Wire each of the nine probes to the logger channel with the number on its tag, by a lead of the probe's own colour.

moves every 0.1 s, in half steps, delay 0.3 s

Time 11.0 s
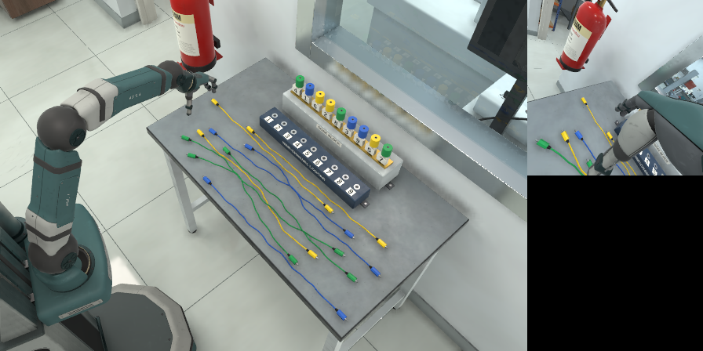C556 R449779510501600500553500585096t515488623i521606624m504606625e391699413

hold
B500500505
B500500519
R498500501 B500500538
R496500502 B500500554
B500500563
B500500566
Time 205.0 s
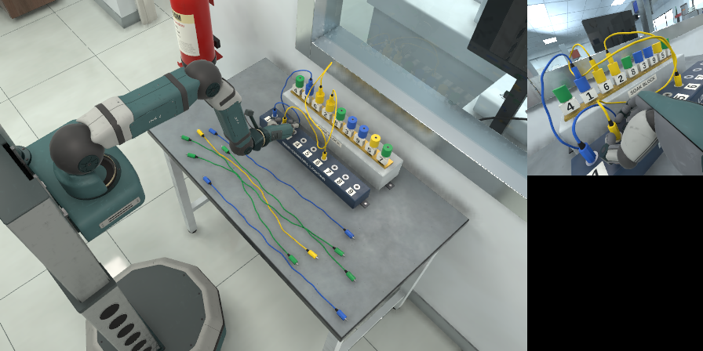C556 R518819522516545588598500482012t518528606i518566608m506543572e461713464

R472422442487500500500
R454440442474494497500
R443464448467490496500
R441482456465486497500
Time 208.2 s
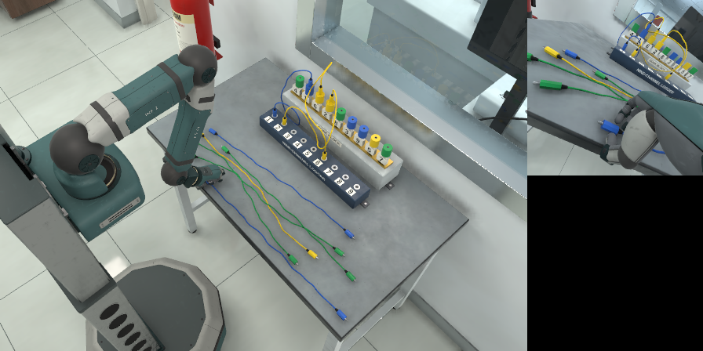C556 R453836467492599513588500548012t517528606i517567608m506543574e460703466

hold
Ri500496500
hold
R500500500t500501500
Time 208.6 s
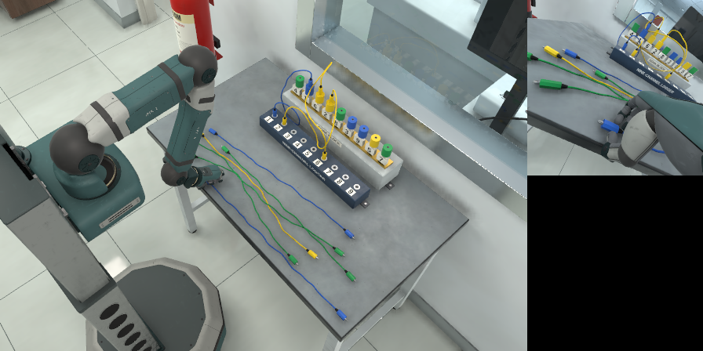C556 R453836467492599513588500548007t518532606i518563608m506543574e460703465

Rt500501499i500497499
Rt501508496i502491495m500500497
Rt502514492i503485491
Rt501512494i502488493m500500497
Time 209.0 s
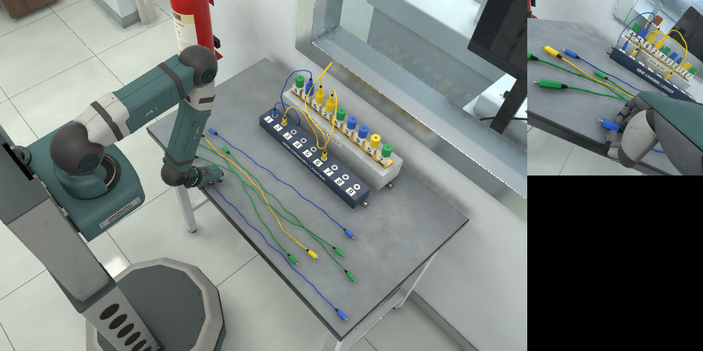C556 R453836467492599513588500548004t518533606i518560608m506543574e460703465

Rt501509496i501491496m500500497
Rt500504499i500495499m500500497
Rt500501500i500498500m500500497
R500496500i500498500m500500497
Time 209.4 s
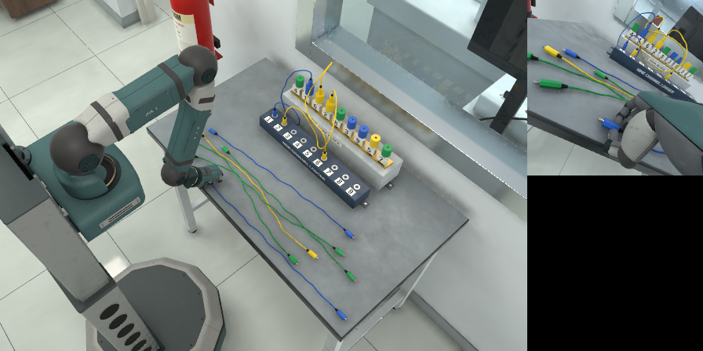C556 R453836467492599513588500548001t518535605i519558606m506543571e460703465

R502472499t500500499i500499499m500500497
R506446499501500497500i500498499m500501498
R525426497498496492500t500501499i501497498
R545422496495494485500t500503499i501496498m500501499
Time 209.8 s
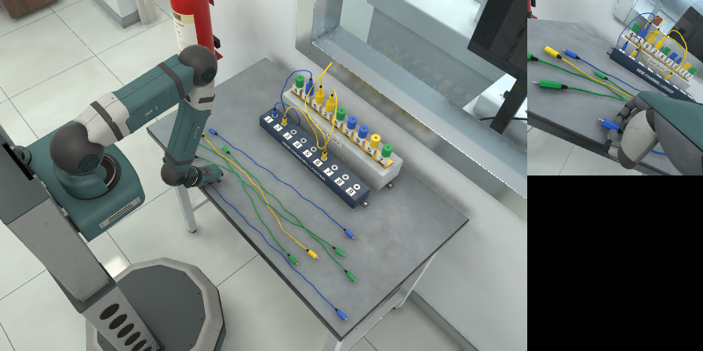C556 R453835467492599513588500548002t518534606i518559608m507543567e460703465

R568432494493490477500t500504499i501495497m500501498
R582446491490488471500
R590456489487486469500t501505498i501494497m500500498
R590460489486486467500t501506497i501493497
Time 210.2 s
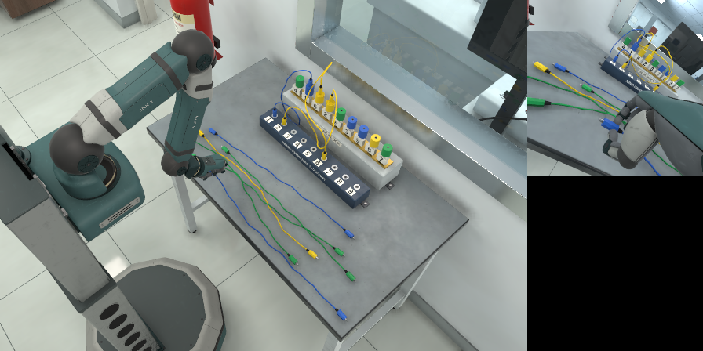C556 R458822467498599512586496550003t518534606i518559608m507544566e459688461

R589460490484486468500t501507497
R586462489483488470500t500508497i501492497
R586462489483488470500t501509497i502492496
R584464490482488469500t501510496i502491495
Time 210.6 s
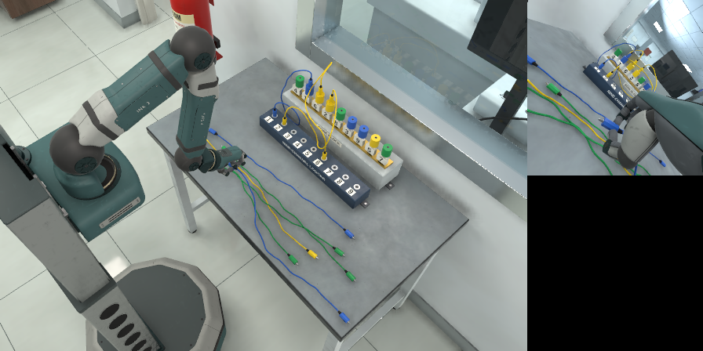C556 R479811464522598503577481561002t518534606i518558607m507545563e461678452

R582466491481488469500t501509496i502491495
R582468491479488470500t501507497i501492496
R584470490479490470500
R583472488479490470500t501506497i501493496
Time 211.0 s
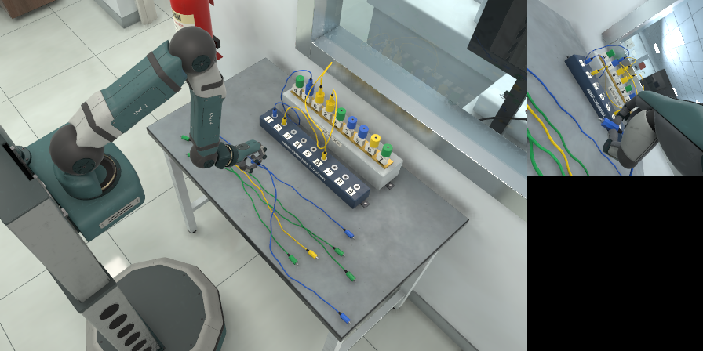C556 R498803462542590494566474570002t518535606i519558608m507545563e462674445

R584476490477490471500i501493497
R582480491478492473500t500506498i501494497
R584482490478492473500
R584486490475492472500t500504498i501495497
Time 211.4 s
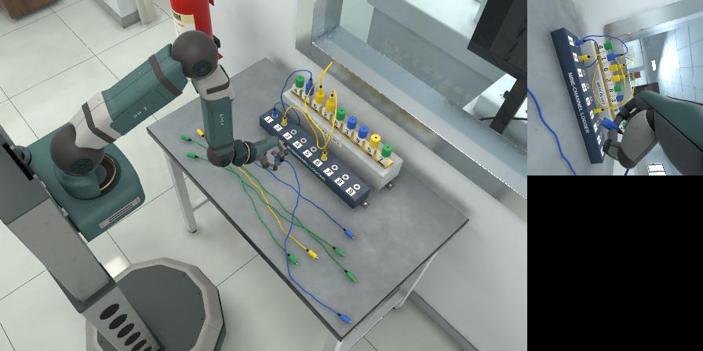C556 R516796460561577485554473579002t518534606i519558608m507545563e464673441

R586492489475494472500t500505498
R587496491475494472500
R590500492473496473500
R591506491473496473500i501494497
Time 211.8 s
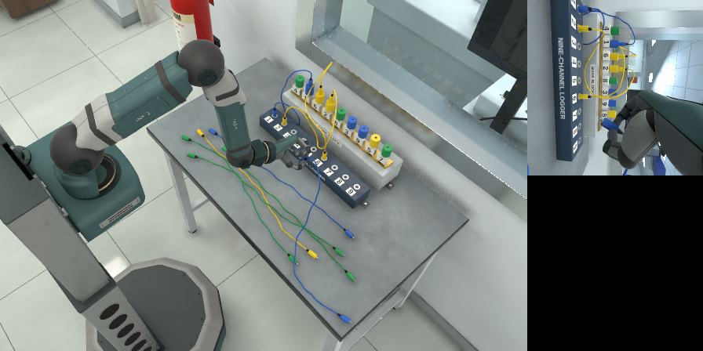C556 R535792458576560476545478586002t518534606i519558608m507545563e467676438

R591512491474498475500t500506497
R591516491473498476500
R589524490473498476500
R583536493475500476500
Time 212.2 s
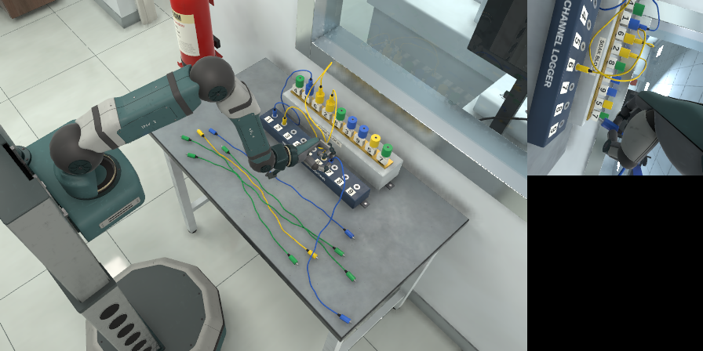C556 R554792456587539469539486591003t518534606i519558608m507545563e472686436

R563556496481500483500
R539570499488500488500
R516572501
R504562503
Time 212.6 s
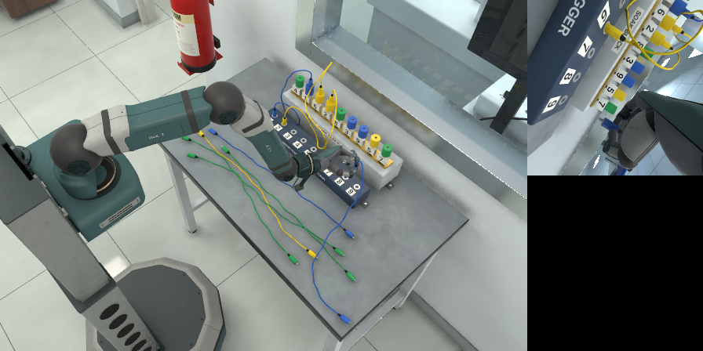C556 R571796454591520465537496593002t518534606i519558608m507545563e477703434

R497538504
Rt501504499i501495498
Rt500502500i500497499
Rm500500502
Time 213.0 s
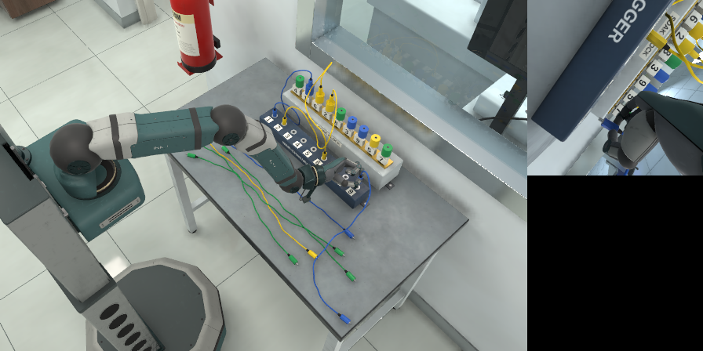C556 R577809453592513464537500593002t518534606i519558608m507545563e477721433

R500500500498500501500t500503499
Rm500500503
hold
R500500500502500499500m500499502
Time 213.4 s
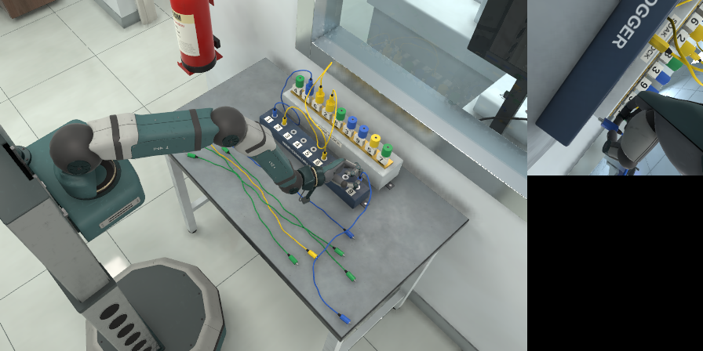C556 R576811453592513464537500593003t518533607i518558608m507545564e477723434

R497504499505500497500
R495508498509500496500
R495508498509500496500
R497506499507500496500
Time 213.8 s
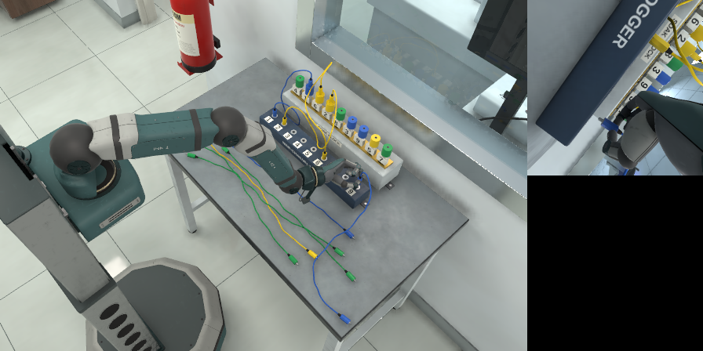C556 R576811453592513464537499593003t518533607i518558608m507544567e477723434

R500506500
R500508500502500499500
R500508500
R500508500
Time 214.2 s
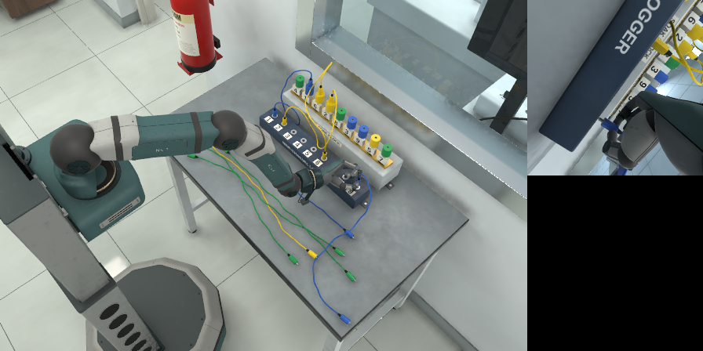C556 R576812453592512464537493593003t518533607i518558608m507544567e476726433

R500508500
R498508501
hold
Rt501504498i501496498m500501499
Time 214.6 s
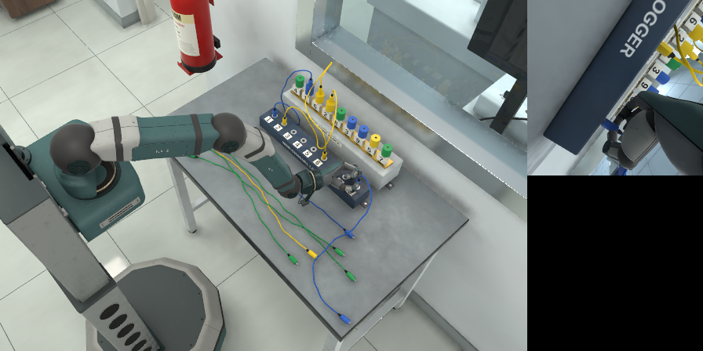C556 R576814453592512464537492593003t518533607i518558608m507544567e476728433

Rt501507497i501493496
Rt502513493i503487492
Rt503520488i504482487
Rt504523486i505479485m500500498
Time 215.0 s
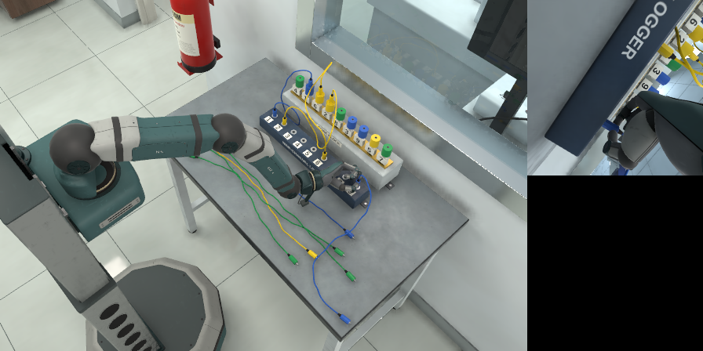C556 R575814453593512464537492593003t517534606i518558608m507544566e476729433

R499506498
R499512498m500500498
R498516496m500500498
R498520496
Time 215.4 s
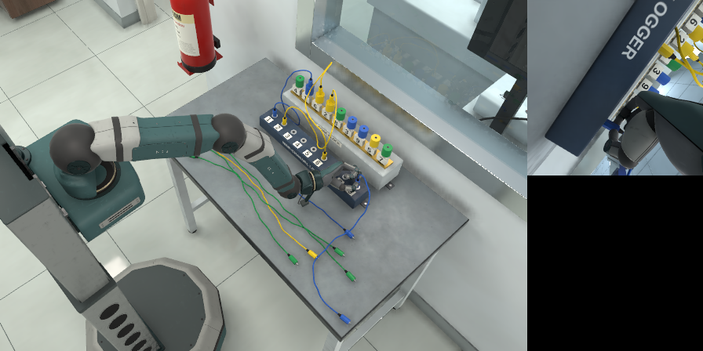C556 R575815453593512464537492593000t517535605i519557607m507545565e476729433

R498524496
R496526497
R496522497
R495522498499500503500
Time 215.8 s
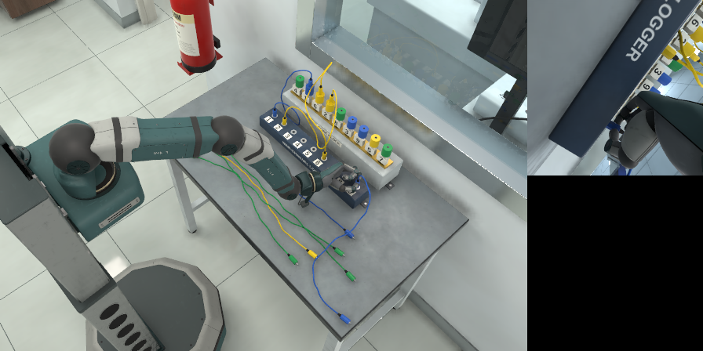C556 R576816453592512464537492593000t517536605i518558607m507545563e476730433

hold
hold
R496508500
R496498502t504516491i504483490
R498496501t501506497i501493497
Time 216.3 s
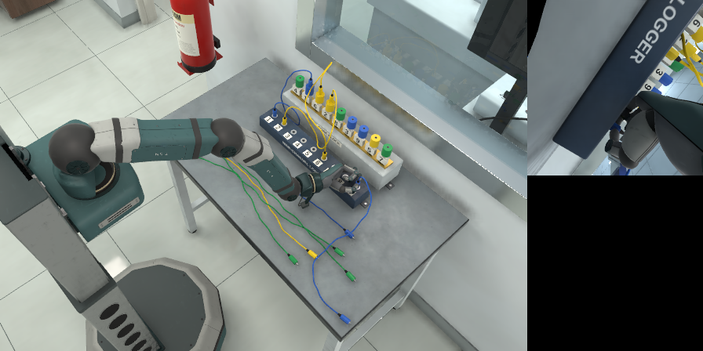C556 R576817453592512464537491592000t516536605i518558608m507545563e475732433

R498498501500500500500t499499500i500501500
R498498501t499497501i500503500
Rt499495501i500504499
Rt499493500i499507499m500499505
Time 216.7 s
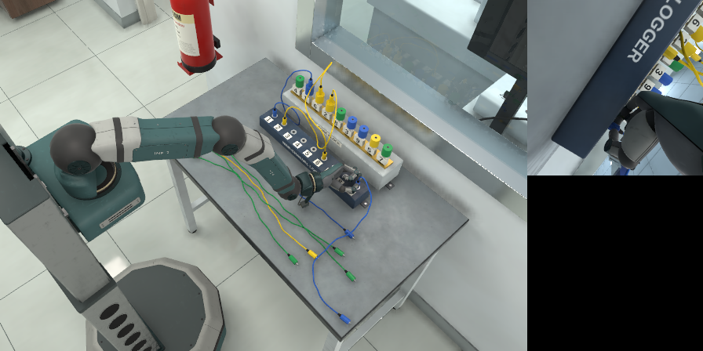C556 R576816453592513464537492592001t517536606i518558608m507545563e476730433

Rt500494500m500498507
Rt501498500i499503500m500498508
R496498502t502499500i500501500m500500506
R476486510500498500500t501500500m500501505
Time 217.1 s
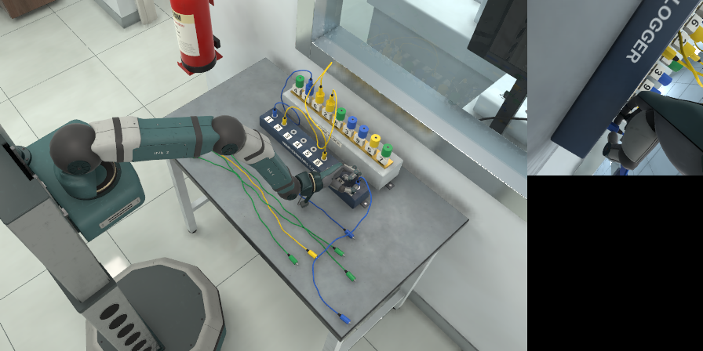C556 R575816453592513464537492592008t516530607i518563608m507544564e476730433

R455468517500496500500
R447438519500494500500
R451416508
R458416474502502508500
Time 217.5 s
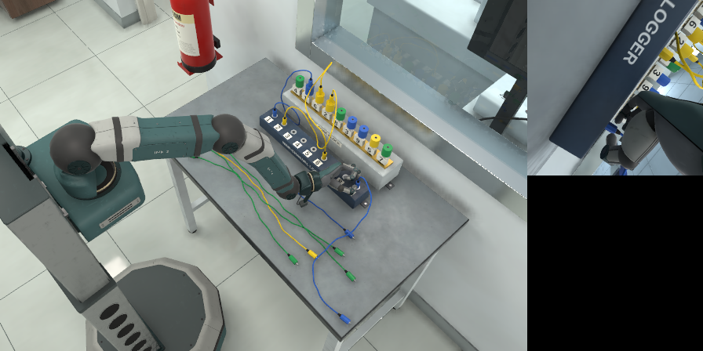C556 R573815454593513465536492593012t517527606i517566608m507543572e476728434

R467434436504510513500
R479464406507516519500
R490490389508520521500
R497504384508522521500
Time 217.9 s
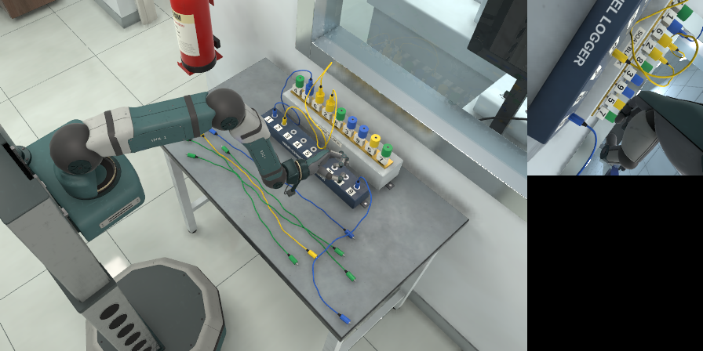C556 R563801455593515467535492593013t517527606i517566608m507543574e477707436

R496508382508524521500
R497510384510524520500
R497512384509524518500
R495518385508524516500
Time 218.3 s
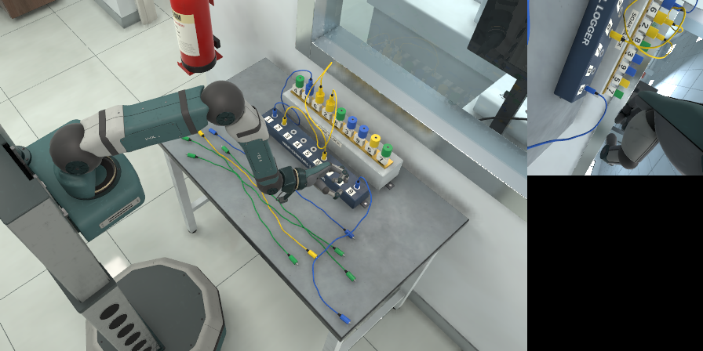C556 R560797434585530456548493588013t517527606i517566608m507543574e477695426

R496524386510524515500
R497528388510524515500
R496534391509524514500
R494538392508522512500
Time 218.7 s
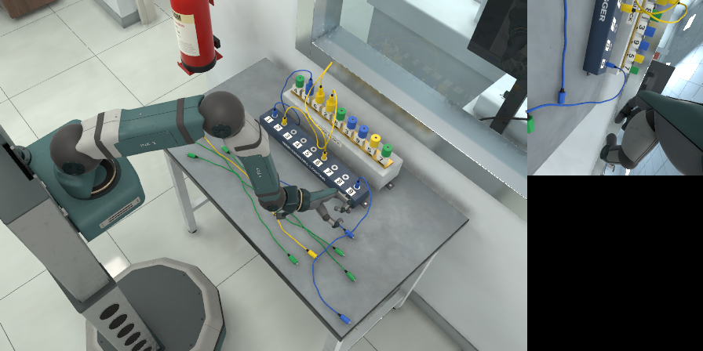C556 R558800410572544446562495578013t517527606i517566608m507543574e478691413

R494544392508522512500
R495546394507522510500
R496550395506522508500
R495552398506520508500
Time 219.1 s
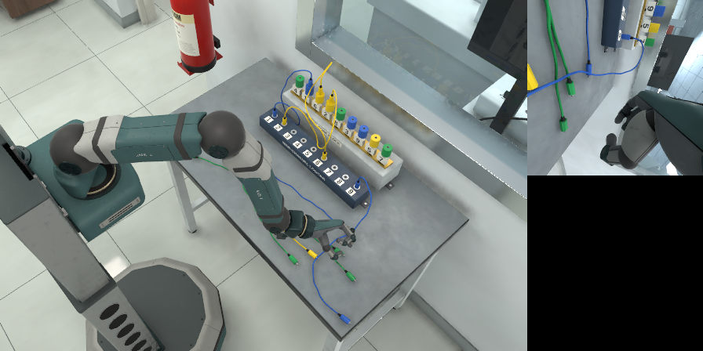C556 R557808387557554438575497566013t517527606i517566608m507543574e478694402

R495552402508520507500
R496546413507518505500
R495536431504514505500
R497520462
